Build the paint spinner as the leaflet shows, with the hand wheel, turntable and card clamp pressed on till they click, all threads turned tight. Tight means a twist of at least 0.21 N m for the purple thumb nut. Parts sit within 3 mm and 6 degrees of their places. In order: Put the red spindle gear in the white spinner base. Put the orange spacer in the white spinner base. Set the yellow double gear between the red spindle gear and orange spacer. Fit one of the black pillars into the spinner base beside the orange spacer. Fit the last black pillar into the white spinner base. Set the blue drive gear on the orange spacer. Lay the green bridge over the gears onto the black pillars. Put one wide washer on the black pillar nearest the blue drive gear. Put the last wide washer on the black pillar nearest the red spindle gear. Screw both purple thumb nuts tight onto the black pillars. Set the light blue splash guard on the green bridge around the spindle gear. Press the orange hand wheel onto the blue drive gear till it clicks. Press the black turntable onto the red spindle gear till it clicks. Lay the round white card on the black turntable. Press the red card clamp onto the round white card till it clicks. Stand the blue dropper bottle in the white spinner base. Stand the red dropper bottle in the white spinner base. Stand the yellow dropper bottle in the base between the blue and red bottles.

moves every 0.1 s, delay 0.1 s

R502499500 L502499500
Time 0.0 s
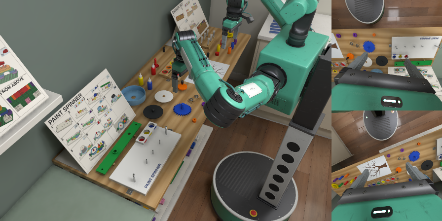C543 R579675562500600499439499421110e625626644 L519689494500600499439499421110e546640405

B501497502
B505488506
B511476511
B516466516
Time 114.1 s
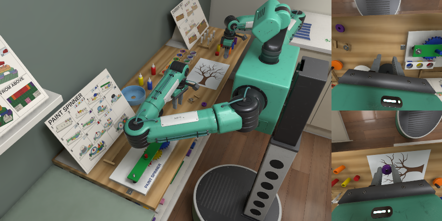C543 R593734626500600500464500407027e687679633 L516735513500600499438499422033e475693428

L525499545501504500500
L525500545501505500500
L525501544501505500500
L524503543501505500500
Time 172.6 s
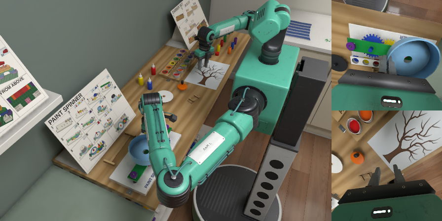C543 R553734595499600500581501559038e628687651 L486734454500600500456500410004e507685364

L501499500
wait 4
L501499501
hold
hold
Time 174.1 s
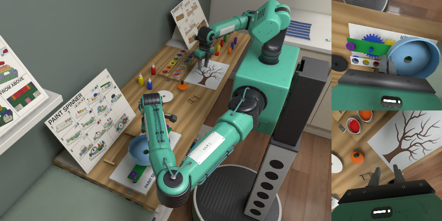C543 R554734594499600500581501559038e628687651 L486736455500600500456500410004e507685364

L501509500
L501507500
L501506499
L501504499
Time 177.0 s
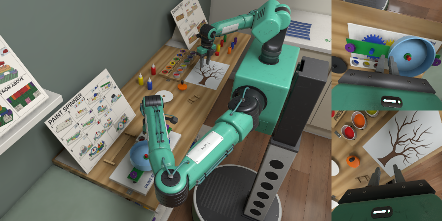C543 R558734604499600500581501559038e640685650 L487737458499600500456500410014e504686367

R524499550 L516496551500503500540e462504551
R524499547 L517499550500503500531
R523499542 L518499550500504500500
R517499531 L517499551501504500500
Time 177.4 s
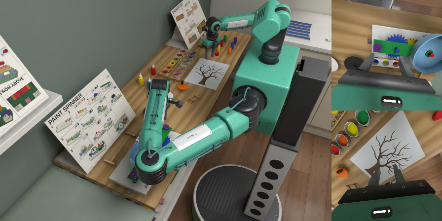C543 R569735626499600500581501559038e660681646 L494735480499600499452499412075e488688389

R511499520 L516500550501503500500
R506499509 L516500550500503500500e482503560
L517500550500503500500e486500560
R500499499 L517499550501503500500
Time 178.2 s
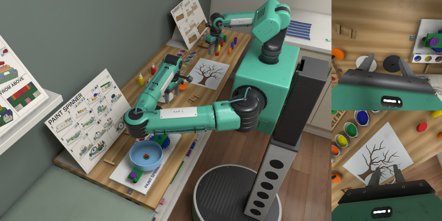C543 R574735636499600500581501559038e668680643 L508735527499600499443499418075e475691442

L517499550501503500500
L516499550501503500500e512495553
L516499550501504500500
L516500549501504500500
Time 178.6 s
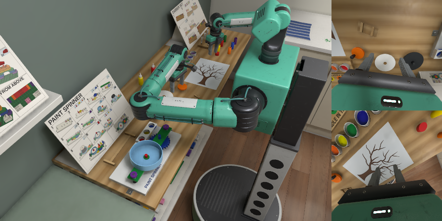C543 R574735636499600500581501559038e668680643 L515735550499600499439499420075e478690466

L516502549501503500500
L514508544501503500500
L512513537501504500500
L508516524
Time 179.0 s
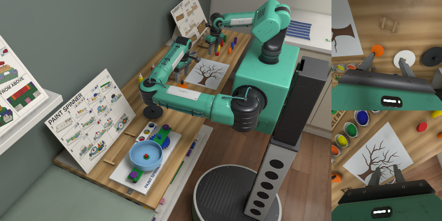C543 R574735636499600500581501559038e668680643 L522737572500600499435499424075e487690487

L504516512501502500500
L501513504
L500509500
L500506499
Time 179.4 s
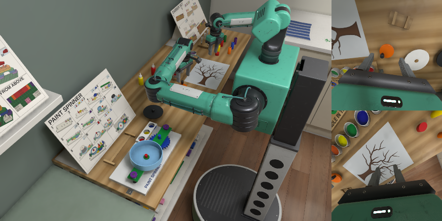C543 R574735636499600500581501559038e668680643 L524744579500600499433499426075e491694493

L500503499
hold
hold
hold
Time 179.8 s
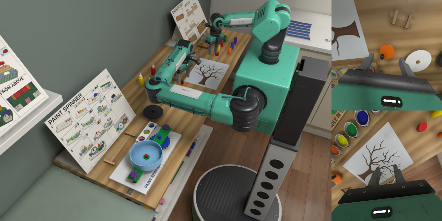C543 R574735636499600500581501559038e668680643 L524746579500600500433499426075e491695493

hold
hold
L500499497
hold
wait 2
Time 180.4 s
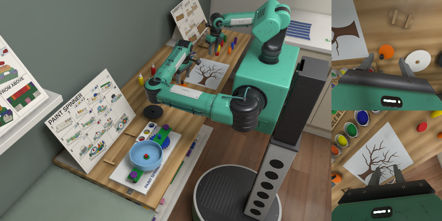C543 R574735636499600500581501559038e668680643 L524746579500600500433499426075e491695492

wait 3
L500510499e502502503
L500522500
L500529500
L500528499
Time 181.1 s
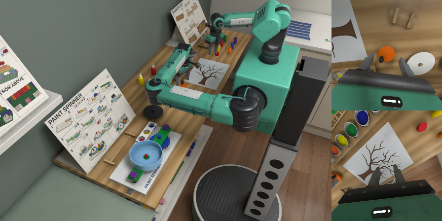C543 R574735636499600500581501559038e668680643 L524752579500600500433499426075e491696493

L500523498
L500515499
L501507498500501501500
hold
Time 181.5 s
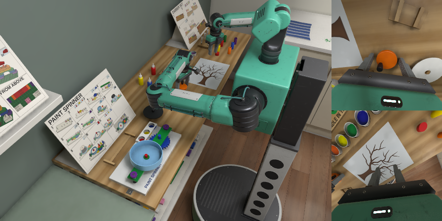C543 R574735636499600500581501559038e668680643 L524762579500600499433499426075e493702492

L500499499500500500500
L500499499500500500460
L500499499500500500460
L501499499500500500460
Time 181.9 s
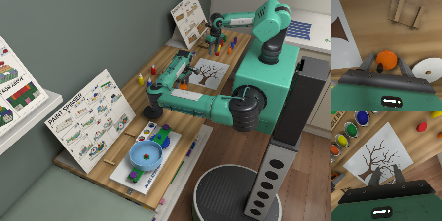C543 R574735636499600500581501559038e668680643 L524762579499600499432499427062e493702492

L501499499500500500490
L500499498500500500490
L500499498501500500490
hold
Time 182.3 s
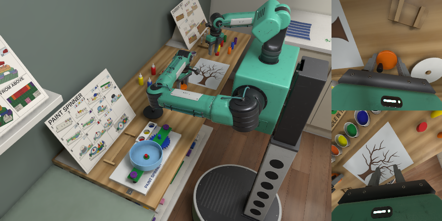C543 R574735636499600500581501559038e668680643 L524762579499600499432499427056e493702492

L501499499500500500500
hold
hold
hold
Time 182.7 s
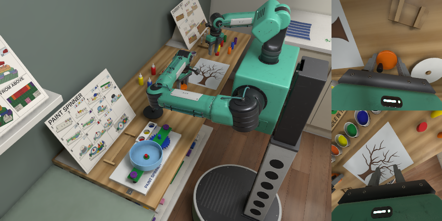C543 R574735636499600500581501559038e668680643 L524762579499600499432499427056e493703492

L500487498
L500474498
L499462495e495479500
L499455491e493475497
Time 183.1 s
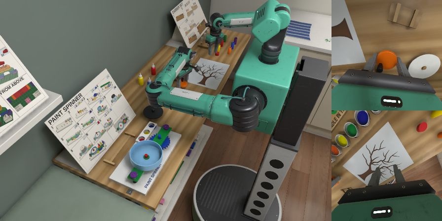C543 R574735636499600500581501559038e668680643 L524755579499600499432499427056e492700492

L496453482500499500500e489476489
L493459472500498500500
L489472460500497500500
L487485452499496500500
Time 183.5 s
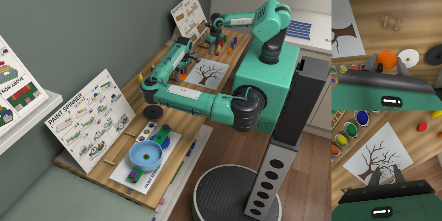C543 R574735636499600500581501559038e668680643 L521736570499600500434499425056e487690486

L486493449499496499500
L486498448499496499500
L486500448499496500500e486500453
L486500448500496500500
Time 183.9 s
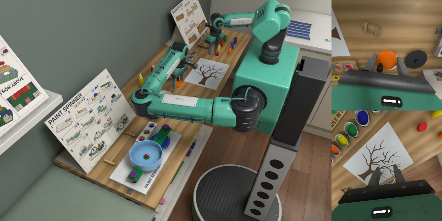C543 R574735636499600500581501559038e668680643 L515733548499600500438499421056e479690467

L486500448500496500500
L486500448499496500500
L486500447499496500500
L486500448499496499500
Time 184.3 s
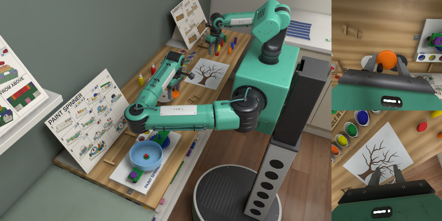C543 R574734636499600500581501559038e668680643 L509733526499600500443499418056e475690444

L486500448499496499500
L486500448500496500500e508496441
L486500448500496500500
L486500449499497500500
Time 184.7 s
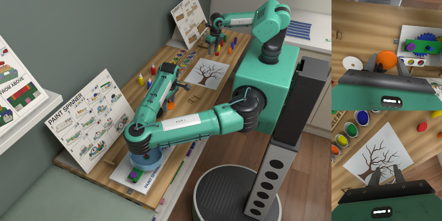C543 R574734636499600500581501559038e668680643 L503733503500600500448500414056e477690418

L486500449499497500500
R501499499 L487500450500496500500
L488500454500496500500
L490501460500496500500
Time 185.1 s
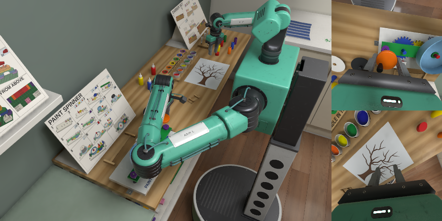C543 R574734636499600500581501559038e668680643 L497733481500600500453500412056e486689392

L492503470
L494504479499499500500
L497504488499499500500
L498504493
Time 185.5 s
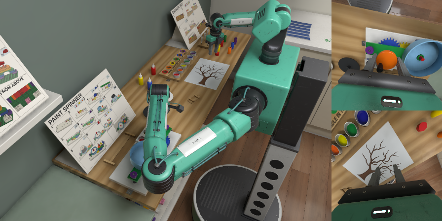C543 R574734636499600500581501559038e668680643 L493735469500600499456499410056e495687378

L500503496
L501502497
hold
hold
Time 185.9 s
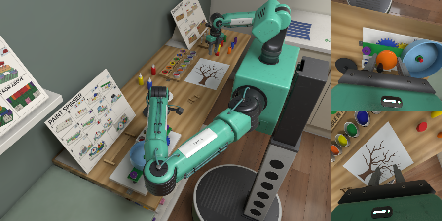C543 R574734636499600500581501559038e668680643 L493737467500600499456499410056e497688376

hold
hold
hold
L501500500
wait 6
L500504499
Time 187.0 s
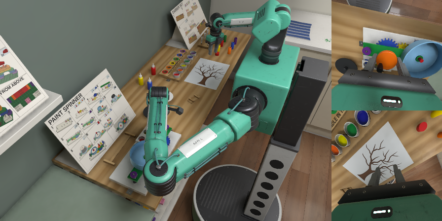C543 R574734636499600500581501559038e668680643 L493737468500600499456499410056e496688376

L501508499
L501508499
L501506499
L499506500
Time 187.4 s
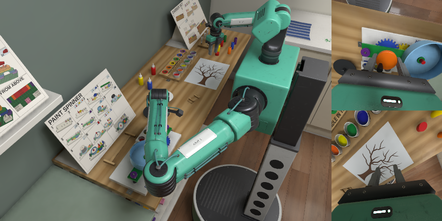C543 R574734636499600500581501559038e668680643 L493740468500600499456499410056e497689376

L498506500
L499505500
L500504499
L501502499
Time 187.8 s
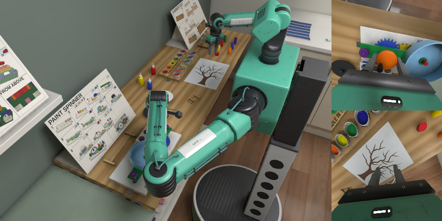C543 R574734636499600500581501559038e668680643 L492743468500600499456499410056e497690376

hold
hold
L501505499e500499499
L501510499
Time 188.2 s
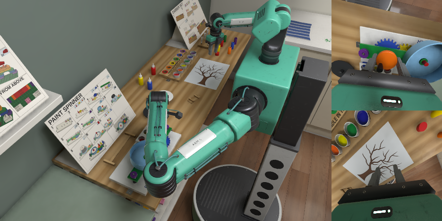C543 R574734636499600500581501559038e668680643 L492743468500600499456499410056e497690376

L500511499
L500514499
L500514499
hold
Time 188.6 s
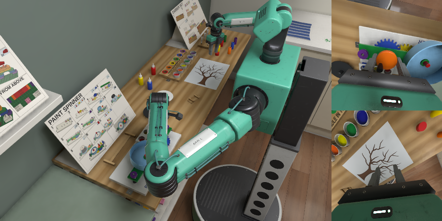C543 R575734636499600500581501559038e668679643 L492745468499600499456499410056e497690376

hold
hold
L501506498
L501499498
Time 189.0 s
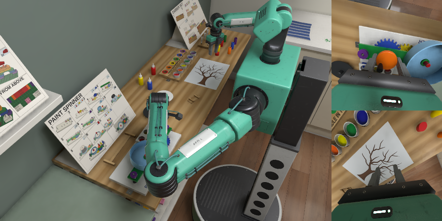C543 R574735636499600500581501559038e667680643 L492745468499600499456499410056e497690376

L501493498
L502488499
L502490499
hold
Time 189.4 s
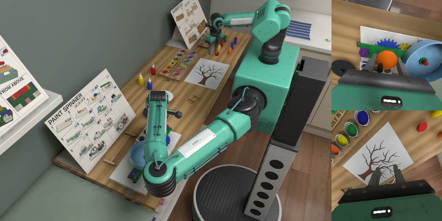C543 R574734636499600500581501559038e668680643 L492742468500600499456499410056e497690376

hold
L501500499
L501504499
L500506499
L500506499
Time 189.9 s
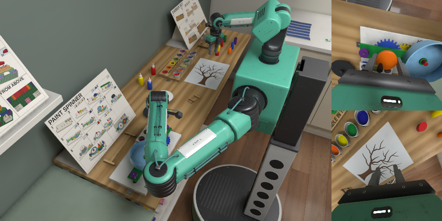C543 R574734636499600500581501559038e668679643 L492743468500600499456499410056e497690376

hold
L501501499
hold
hold
hold
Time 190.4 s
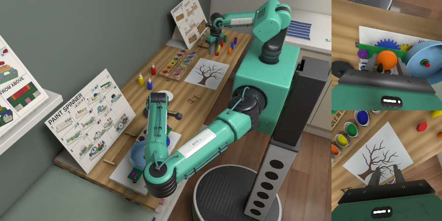C543 R574734636499600500581501559038e668679643 L492745468500600499456499410056e497690376

L501500499500500500511
hold
hold
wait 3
L501488499
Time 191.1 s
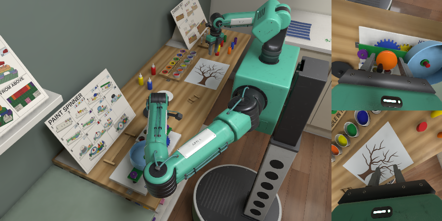C543 R574734636499600500581501559038e668679643 L492745468500600499456499410067e497690376

L500476501
L499469510
L497469521500500500466e481490524
L494479535
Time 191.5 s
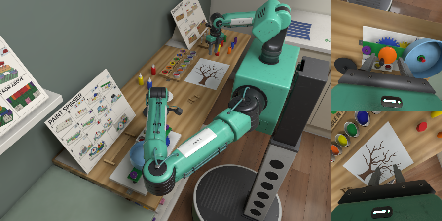C543 R574734636499600500581501559038e668679643 L492736470500600499456499410067e495688378

L492491546
L491498551
L491500551
L492499550501499501500
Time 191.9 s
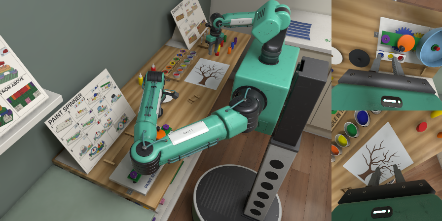C543 R574735636499600500581501559038e668680643 L488731489500600499456499410033e483687398

L491500550
L491504550
L491511548e492502547
L493521538e496506536
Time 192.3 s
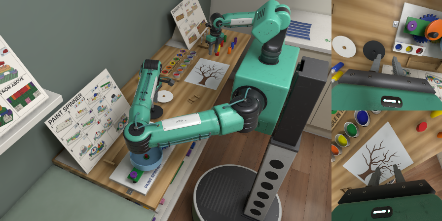C543 R574734636499600500581501559038e668680643 L484732512500600499457499410033e476689421

L495528526e499513525
L497526513e501515514
L499520504
L500514500
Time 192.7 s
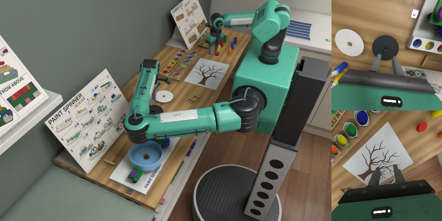C543 R574735637499600500581501559038e668680643 L481742525500600499457499410033e475693433

L500509499
L501506499
L501504498
L500501498
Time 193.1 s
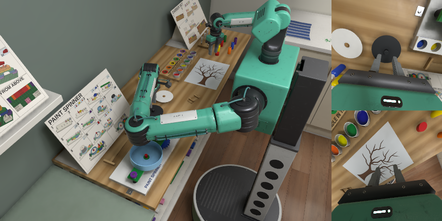C543 R574735636499600500581501559038e668680643 L481747525499600499457499410033e475696433

hold
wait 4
L500499498
hold
hold
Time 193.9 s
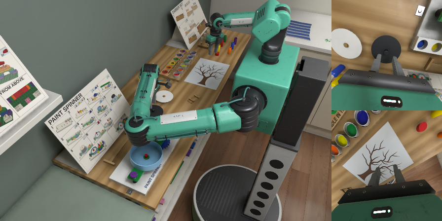C543 R574735636499600500581501559038e668680643 L481748525499600499457499410033e475696433

hold
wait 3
L502508499
L504516500
L503519499
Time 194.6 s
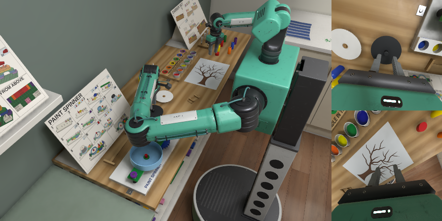C543 R574735636499600500581501559038e668680643 L481750525499600499457499410033e476697433

L502518499
L501514499
L501510499
L501506499
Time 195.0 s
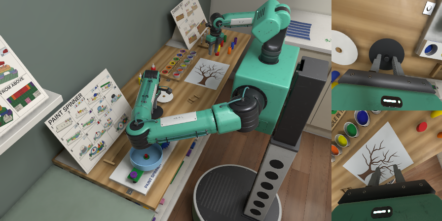C543 R574735636499600500581501559038e668680643 L482757525499600499457499410033e476701433

hold
hold
L500498498500500500467
hold
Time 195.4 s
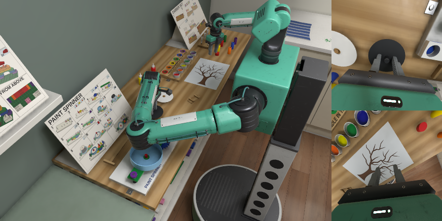C543 R574735636499600500581501559038e668680643 L482759525499600499457499410033e477702433

L501499499
hold
hold
hold
L500488499
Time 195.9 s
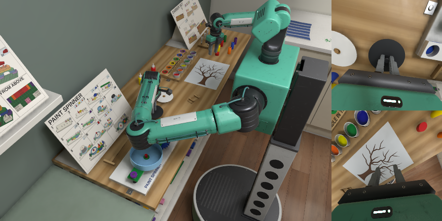C543 R574735636499600500581501559038e668680643 L482758525499600499457499410015e477702433

L500475498
L500462496e496480499
L500454493e496476497
L500451486e497475490
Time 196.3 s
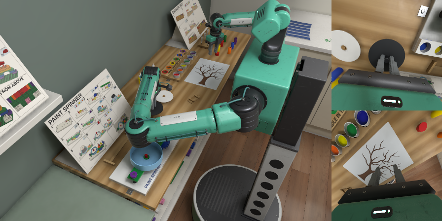C543 R574735636499600500581501559038e668680643 L482749525499600499457499410015e476697433

L500454478
L499464466
L498476456
L498487450
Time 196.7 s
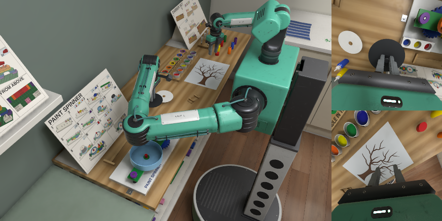C543 R574735637499600500581501559038e668680643 L482729516499600500457499410015e475687424

L498495448
L498500447
L498500446
L498499447e523495451
